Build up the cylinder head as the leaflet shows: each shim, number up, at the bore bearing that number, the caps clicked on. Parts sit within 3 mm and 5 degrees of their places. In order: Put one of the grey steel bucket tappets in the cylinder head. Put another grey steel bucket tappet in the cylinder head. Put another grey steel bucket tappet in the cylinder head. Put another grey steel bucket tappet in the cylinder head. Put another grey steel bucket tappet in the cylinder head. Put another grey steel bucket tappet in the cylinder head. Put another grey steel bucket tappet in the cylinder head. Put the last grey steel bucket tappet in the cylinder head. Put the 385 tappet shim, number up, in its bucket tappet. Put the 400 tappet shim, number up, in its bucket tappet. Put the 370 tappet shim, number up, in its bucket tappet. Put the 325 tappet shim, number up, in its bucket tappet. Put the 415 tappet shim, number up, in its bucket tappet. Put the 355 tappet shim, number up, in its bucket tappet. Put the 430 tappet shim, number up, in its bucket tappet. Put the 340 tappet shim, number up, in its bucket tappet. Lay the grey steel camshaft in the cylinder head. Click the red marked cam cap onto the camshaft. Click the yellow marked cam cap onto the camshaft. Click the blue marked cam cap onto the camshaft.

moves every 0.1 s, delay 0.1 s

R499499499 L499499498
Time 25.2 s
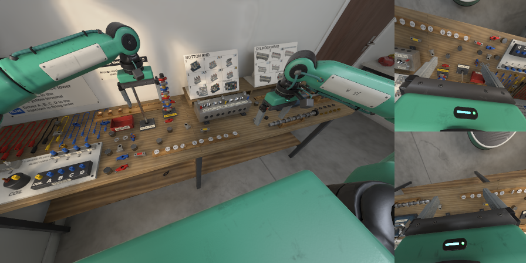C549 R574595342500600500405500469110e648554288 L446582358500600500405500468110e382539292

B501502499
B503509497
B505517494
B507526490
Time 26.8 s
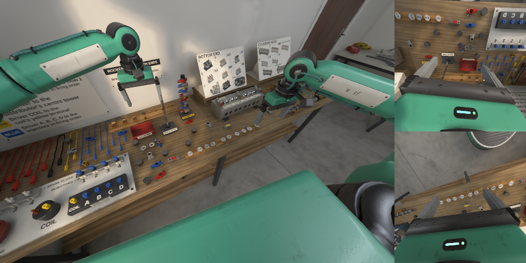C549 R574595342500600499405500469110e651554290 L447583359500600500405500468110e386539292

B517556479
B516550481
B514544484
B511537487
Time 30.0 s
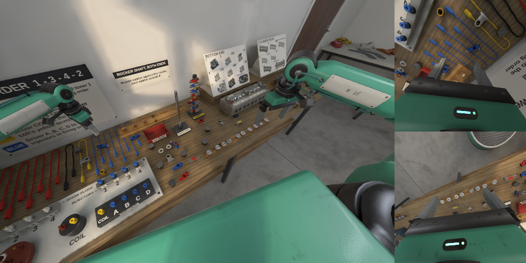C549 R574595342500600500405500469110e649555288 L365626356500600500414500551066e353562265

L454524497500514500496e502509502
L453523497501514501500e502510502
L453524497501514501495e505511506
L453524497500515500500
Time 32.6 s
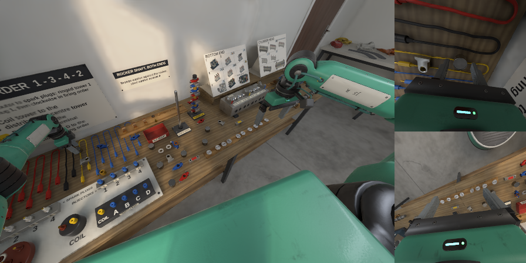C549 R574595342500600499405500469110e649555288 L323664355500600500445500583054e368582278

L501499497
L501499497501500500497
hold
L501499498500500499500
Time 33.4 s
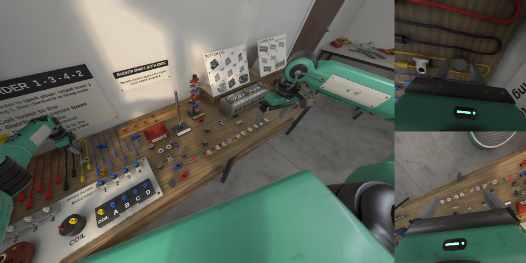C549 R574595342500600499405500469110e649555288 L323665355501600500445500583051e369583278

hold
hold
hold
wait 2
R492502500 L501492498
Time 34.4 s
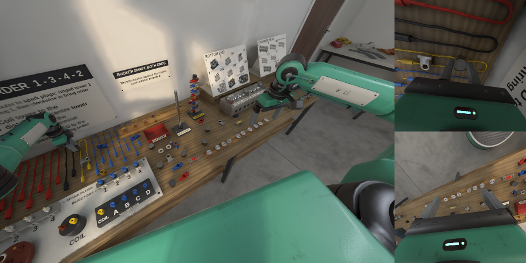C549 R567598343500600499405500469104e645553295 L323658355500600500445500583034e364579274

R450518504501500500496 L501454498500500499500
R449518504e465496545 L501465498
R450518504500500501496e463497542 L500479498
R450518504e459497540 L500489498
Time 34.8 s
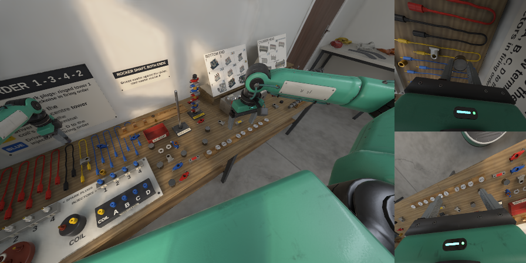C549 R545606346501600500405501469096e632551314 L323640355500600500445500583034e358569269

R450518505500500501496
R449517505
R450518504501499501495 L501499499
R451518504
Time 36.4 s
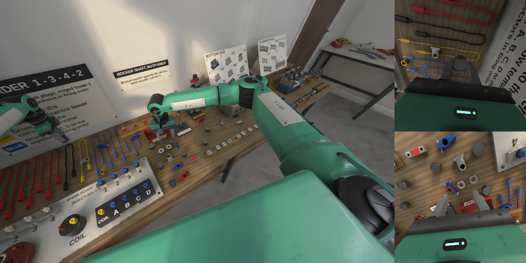C549 R457640357500600500405500469062e548566348 L323637354501600500445500583034e358567268

R453519506501500500497
R459524505
R468528504
R483526503
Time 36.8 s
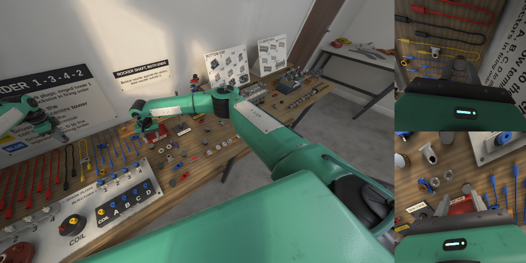C549 R436649359501600499405501469054e525573343 L323637354501600500445500583034e358567268

R496520502
R502510501
hold
hold
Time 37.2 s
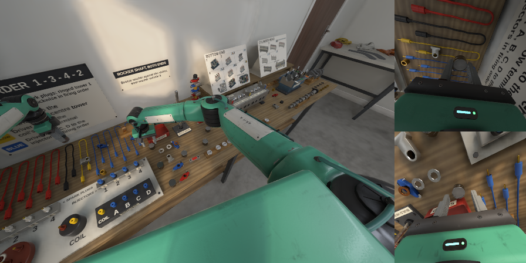C549 R431658360501600500405500469054e519579339 L323637354501600500445500583034e358567268

hold
hold
hold
R503498499 L503497499
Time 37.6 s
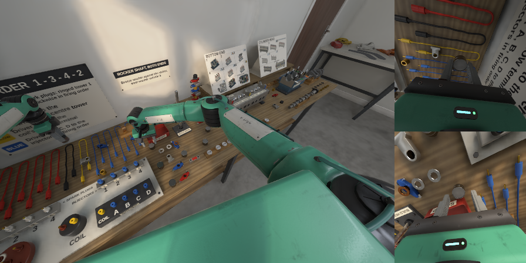C549 R431658360500600500405500469054e519579339 L323637354501600500445500583034e358567268

hold
hold
hold
R502503500
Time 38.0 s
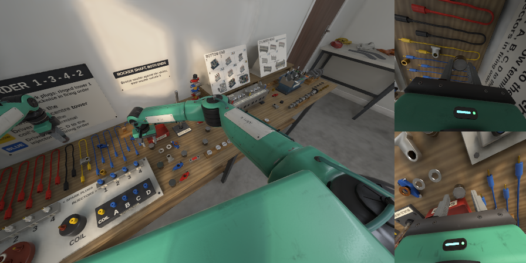C549 R431658360500600500405500469054e519579339 L323637354501600500445500583034e358567268

R503508499
R503510499
R503509500
R503505500
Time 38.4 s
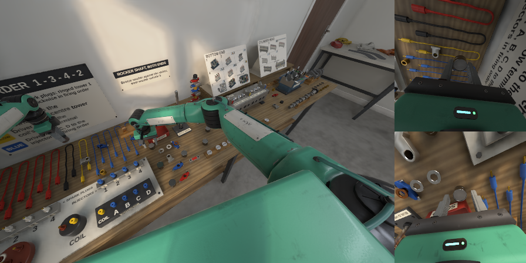C549 R432662360500600500405500469054e519580339 L323637354501600500445500583034e358567268

R502501499
hold
R501499499500499501497
hold
R502499499500500500500
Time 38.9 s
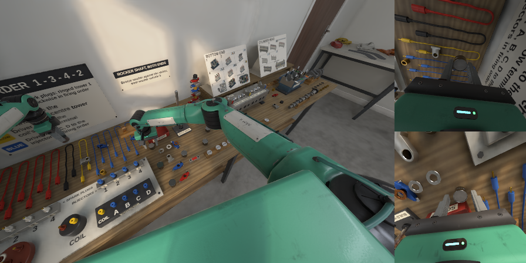C549 R432663360500600500405500468051e519581339 L323637354501600500445500583034e358567268

R502499499500500500471
hold
hold
hold
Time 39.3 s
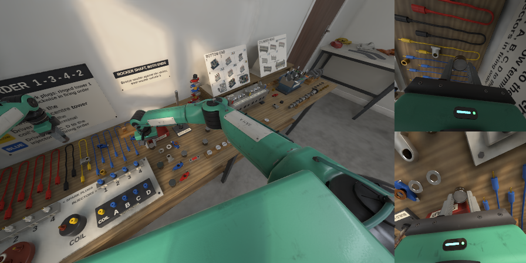C549 R432663360500600500405500468034e520581339 L323637354501600500445500583034e358567268

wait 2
R501491499 L508496493
R501482499 L515494485500501500500
R503468499 L525490474500503500500
R508458498 L534487466500503500500
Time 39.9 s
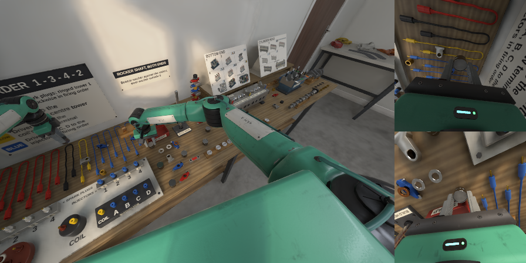C549 R432658360500600500405500468034e520579339 L328636350500600500446500584034e354566263

R522459496 L539485462500503500500e481493460
R536467495 L540485462500503499500e485492464
R544472495 L540486462499504499500e488493467
R546475494 L540488462499504499500e490494468
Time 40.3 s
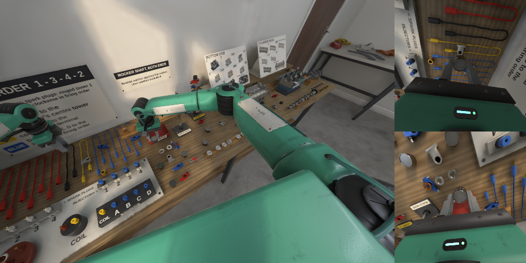C549 R443643359500600500405500468034e532570345 L343631334500600501450499587034e344564244

R546475493 L539487462499503499500
R545475492e542482506 L536487464499503499500
R544476493 L528489472
R541478494 L519493482500502500500
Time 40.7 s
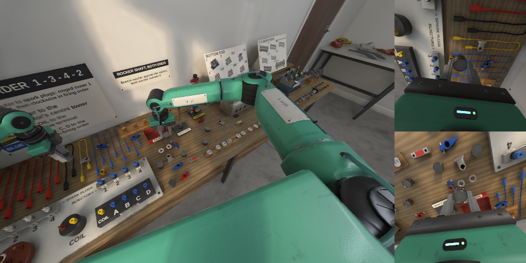C549 R463631355500600501405500468034e552562349 L359625319500600501454500589034e340560229

R531484496 L510497492
R520490497
R510495498 L500499499
hold
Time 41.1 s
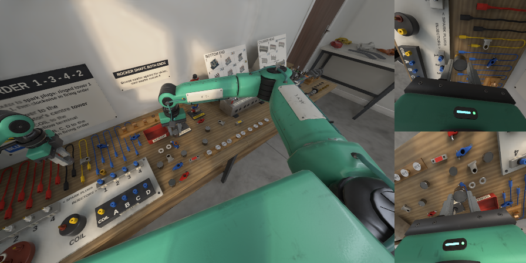C549 R474625353500600500405500468034e566558349 L362624316500600500455500590034e339559226

hold
hold
hold
B500497500
B501492501
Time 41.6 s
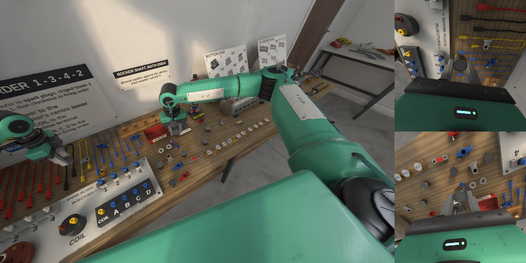C549 R474625353500600500405500468034e566557349 L362624315500600500455500590034e339559226

B502487503
B503481504
B503476505
B504471506
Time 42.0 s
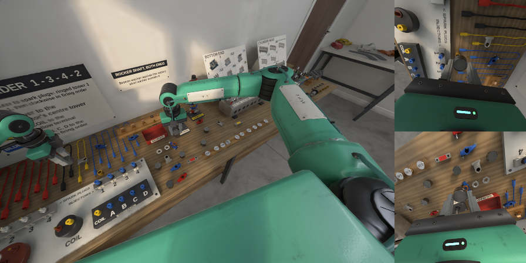C549 R475625354500600500405500468034e567557349 L362624316501600500455500590034e340559226

B505466506
B506461507
B506457508
B506452509
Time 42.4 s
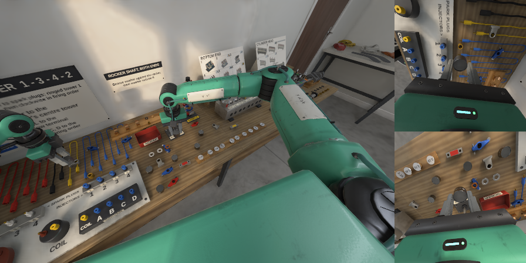C549 R475625354500600500405500468034e567557349 L362624316500600500455500590034e340559226

B507449510
B508445511
B508441511
B509438512
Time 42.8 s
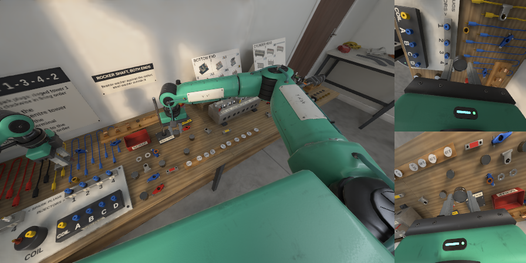C549 R474625354500600500405500468034e567557350 L362624316500600501455500590034e339559226

B510435513
B510434513
B509432513
B510430513
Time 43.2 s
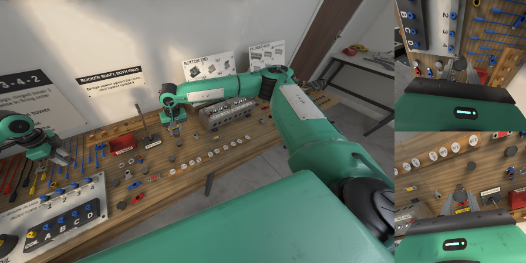C549 R474625354500600500405500468034e567557349 L362624316500600500456500590034e339559226

B511428514
B511428514
B510428514
B510428514
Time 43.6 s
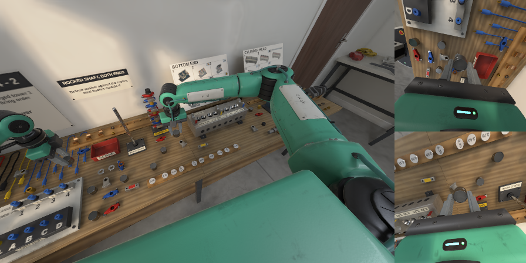C549 R474625354500600500405500468034e566557349 L362624316500600500455500590034e339559226

B510428514
B510430513
B510432513
B510433513
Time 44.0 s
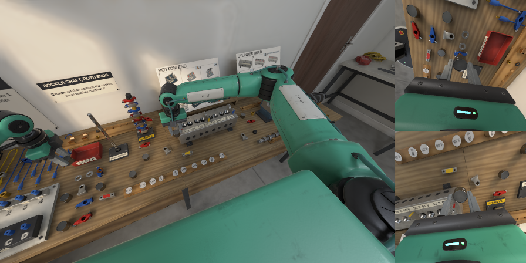C549 R474625353500600500405500468034e566557349 L362624315500600500455500590034e339559226

B510434513
B509437512
B508441511
B508443511
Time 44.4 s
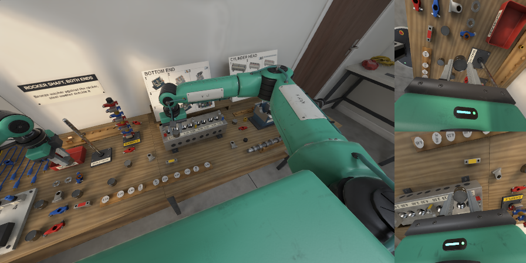C549 R474625353500600500405500468034e566557349 L362624315500600500455500590034e339559225

B508447511
B507451510
B506455508
B505460507
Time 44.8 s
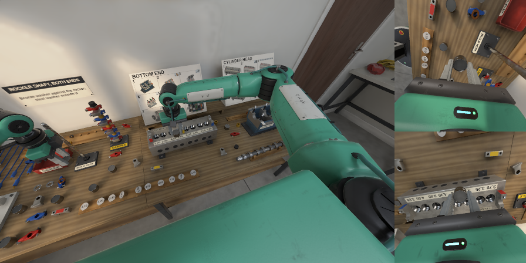C549 R474625353500600500405500468034e566557349 L362624315500600500455500590034e339559225

B505464507
B505469506
B504474505
B503480504
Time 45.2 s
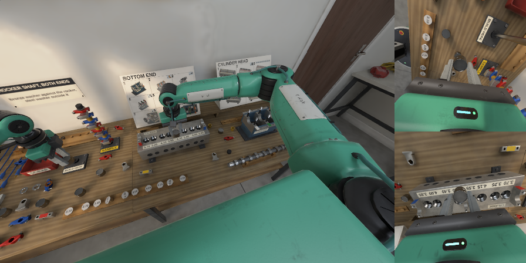C549 R474625353500600500405500468034e566557349 L362624315500600500455500590034e339559225

B502485503
B501490502
hold
hold
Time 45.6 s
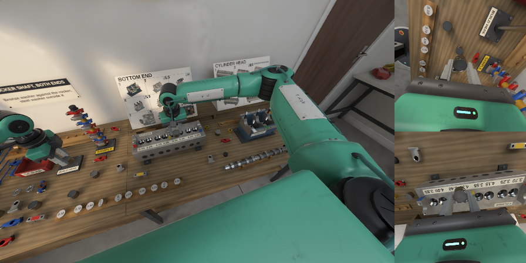C549 R474625353500600500405500468034e566557349 L362624315500600500455500590034e339559225

hold
hold
hold
hold
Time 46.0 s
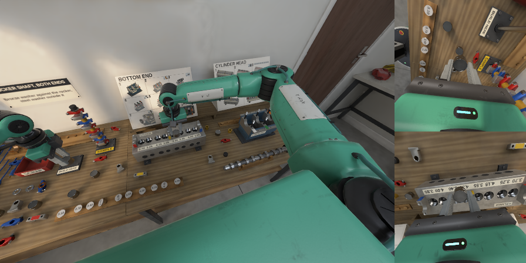C549 R474625353500600500405500468034e567557349 L362624315501600500455500590034e339559226

R503499501500503500500
R504499502500506500500
R506499504500511500500
R508499506500515500500
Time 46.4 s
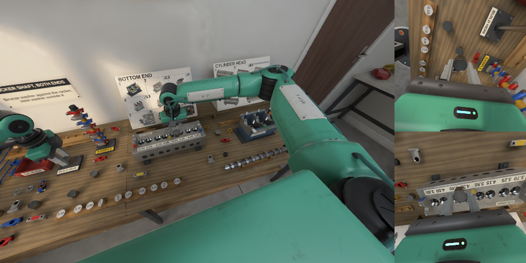C549 R475625354500600500404500472034e567557349 L362624315500600500456500590034e339559226

R509499507500517500500
R509498508500517500500
R510498508500517500500
R510499508500518500500
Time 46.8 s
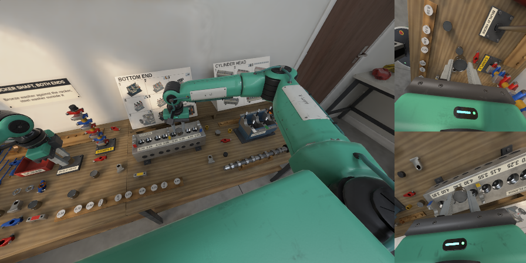C549 R478625357500600500400500496034e570558349 L362624315500600500455500590034e339559226

R509499507500518500500
R509499507500518500500
R509499508501518500500
R510499508501517500500
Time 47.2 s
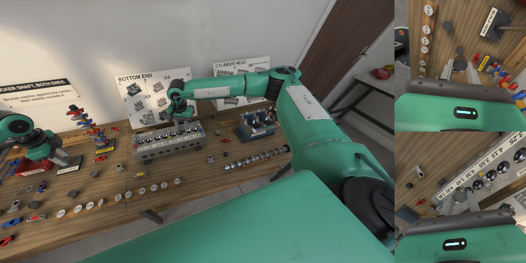C549 R481625361500600500403500524034e573558348 L362624315500600500455500590034e339559226

R510499507500517501500
R509499507500518501500
R509499508500518500500
R509498508500518500500e502497500
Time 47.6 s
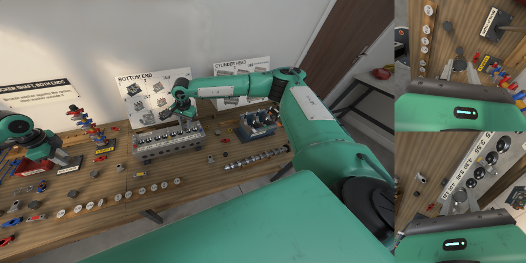C549 R485625364500600500413500549034e576558348 L362624315500600500455500590034e339559226

R509498508500518500500
R510498508500518500500
R510499507500517500500
R509500507500517500500
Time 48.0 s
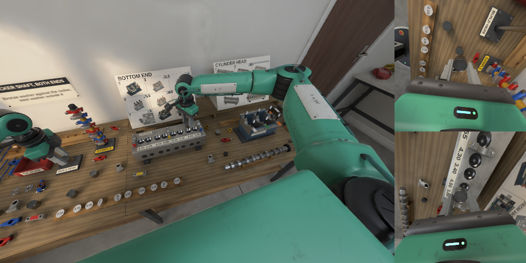C549 R489624368500600500430500571034e579556347 L362623315500600500455500590034e339559225

R509499508500518500500
R509499508500518500500
R509499507500517500500
R509499506500516500500
